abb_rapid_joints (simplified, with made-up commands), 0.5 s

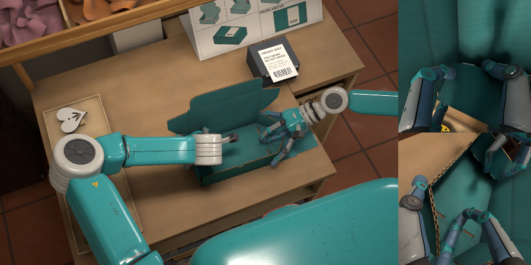R joints 47 55 -67 103 118 -34 24, 414 -95 34, 3 85 -52, 100 -3 -1, 126, tips 0 -75 122, 5 0 123, 0 77 121, -4 0 123. L joints 88 36 -98 114 -127 72 -29, 448 92 51, 47 1 -88, -63 -70 -34, 67, tips 0 43 123, 25 0 121, 0 -37 123, -35 0 122. Torso joints 473. Base. Camera -56 225 1168, 43 -13 -89, -33 -94 -2
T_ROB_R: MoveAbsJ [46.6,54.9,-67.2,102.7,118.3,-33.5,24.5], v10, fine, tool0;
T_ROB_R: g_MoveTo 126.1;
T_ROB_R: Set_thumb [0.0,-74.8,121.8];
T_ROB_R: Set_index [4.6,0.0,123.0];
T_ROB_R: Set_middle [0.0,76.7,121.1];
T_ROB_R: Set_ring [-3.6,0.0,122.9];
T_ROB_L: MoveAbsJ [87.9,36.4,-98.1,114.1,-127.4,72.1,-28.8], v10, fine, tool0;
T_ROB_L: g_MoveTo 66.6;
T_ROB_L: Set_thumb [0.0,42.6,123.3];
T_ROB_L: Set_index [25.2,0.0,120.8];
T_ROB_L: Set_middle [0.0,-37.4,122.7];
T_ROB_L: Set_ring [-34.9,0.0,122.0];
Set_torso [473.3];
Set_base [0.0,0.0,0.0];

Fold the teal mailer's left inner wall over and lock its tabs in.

T_ROB_R: MoveAbsJ [46.2,54.7,-67.2,102.1,118.5,-34.0,23.9], v10, fine, tool0;
T_ROB_R: g_MoveTo 123.5;
T_ROB_R: Set_thumb [0.0,-62.5,126.1];
T_ROB_R: Set_index [-10.1,0.0,113.4];
T_ROB_R: Set_middle [0.0,55.0,128.2];
T_ROB_R: Set_ring [11.2,0.0,113.1];
T_ROB_L: MoveAbsJ [87.1,36.4,-99.3,115.6,-133.1,73.5,-25.5], v20, fine, tool0;
T_ROB_L: g_MoveTo 2.1;
T_ROB_L: Set_thumb [0.0,12.6,115.4];
T_ROB_L: Set_index [-4.4,0.0,108.2];
T_ROB_L: Set_middle [0.0,0.2,108.7];
T_ROB_L: Set_ring [-0.1,0.0,109.2];
